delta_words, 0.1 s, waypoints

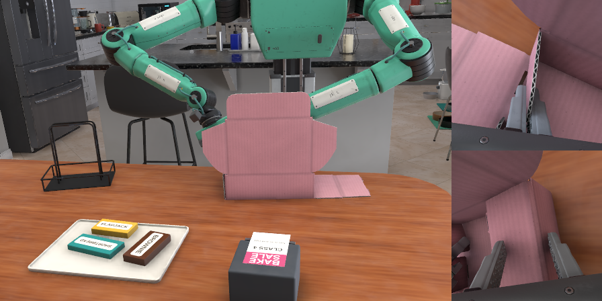R -9 459 1197, 37 79 -49, -89 45 5, 51. L 203 523 1158, 12 84 -53, -98 1 -21, 3. Base. Camera 542, -2 33 94, 100 5 0

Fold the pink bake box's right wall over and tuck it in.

R right 7 down 13 near 2 tipaway 1 tipleft 19 close 1 L down 9 away 2 tipnear 2 open 2 B500500500
